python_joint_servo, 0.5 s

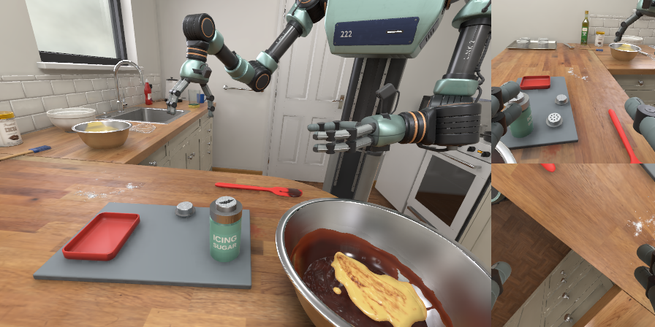R joints 21 25 97 26 -109 13, 529 -371 1123, 14 0 -99, 98 -17 14, 120, tips 0 -69 145, 12 68 146, -12 68 146. L joints 2 1 95 76 -63 13, 542 44 1142, 48 -86 -18, -87 -49 0, 100, tips 0 59 146, 12 -58 147, -12 -58 147. Torso joints 945. Base. Camera 977 201 1249, -73 -56 -38, -63 77 6
right.servo_j([0.368, 0.439, 1.696, 0.453, -1.911, 0.230])
right.gripper.move(0.120)
right.move_thumb(0.000, -0.069, 0.145)
right.move_index(0.012, 0.068, 0.146)
right.move_middle(-0.012, 0.068, 0.146)
left.servo_j([0.035, 0.026, 1.657, 1.332, -1.096, 0.228])
left.gripper.move(0.100)
left.move_thumb(0.000, 0.059, 0.146)
left.move_index(0.012, -0.058, 0.147)
left.move_middle(-0.012, -0.058, 0.147)
torso.move(0.945)
base.move(0.000, 0.000, 0.000)

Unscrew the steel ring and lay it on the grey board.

right.servo_j([0.370, 0.435, 1.693, 0.449, -1.911, 0.228])
right.gripper.move(0.121)
right.move_index(0.012, 0.068, 0.147)
right.move_middle(-0.012, 0.068, 0.147)
left.servo_j([0.038, 0.028, 1.652, 1.335, -1.095, 0.227])
left.gripper.move(0.101)
base.move(0.029, -0.159, 0.261)
